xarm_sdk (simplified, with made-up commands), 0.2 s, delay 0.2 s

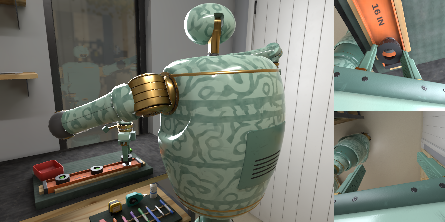R 176 -575 350, 0 0 -100, 0 -100 0, 110. L 409 156 91, 1 0 -100, 84 -55 1, 49. Base. Camera -458 536 500, 80 -56 -21, -57 -82 0
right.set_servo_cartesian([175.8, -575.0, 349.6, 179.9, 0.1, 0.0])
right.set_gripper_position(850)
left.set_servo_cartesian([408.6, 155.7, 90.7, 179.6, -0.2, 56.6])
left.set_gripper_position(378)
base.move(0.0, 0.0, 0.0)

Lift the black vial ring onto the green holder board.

right.set_servo_cartesian([175.7, -575.0, 349.6, 179.9, 0.0, 0.0])
left.set_servo_cartesian([450.5, 155.8, 112.4, 179.6, -0.1, 45.3])
left.set_gripper_position(288)
